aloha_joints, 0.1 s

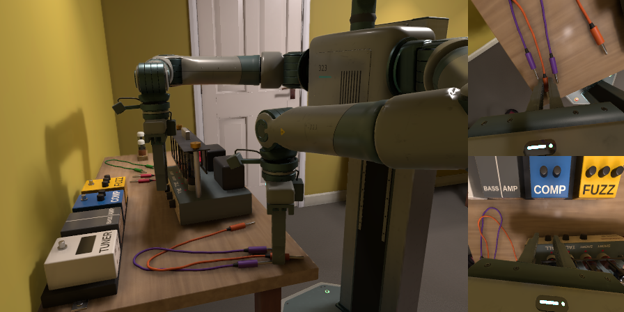R joints 92 34 -94 105 91 -87 -86, 586 -142 102, 0 0 -100, -38 -93 0, 38. L joints 83 41 -99 130 77 -83 -124, 449 165 12, 0 0 -100, -56 -83 0, 12. Torso joints 650. Base. Camera 798 628 377, -46 -85 -26, -87 49 -3
[1.455, 0.722, -1.727, 2.263, 1.351, -1.449, -2.173, 0.10, 1.610, 0.590, -1.634, 1.839, 1.589, -1.521, -1.509, 0.30, 0.650, 0.000, 0.000, 0.000]

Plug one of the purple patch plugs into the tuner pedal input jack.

[1.455, 0.721, -1.726, 2.262, 1.352, -1.449, -2.173, 0.18, 1.610, 0.590, -1.634, 1.839, 1.589, -1.521, -1.509, 0.30, 0.650, 0.000, 0.000, 0.000]
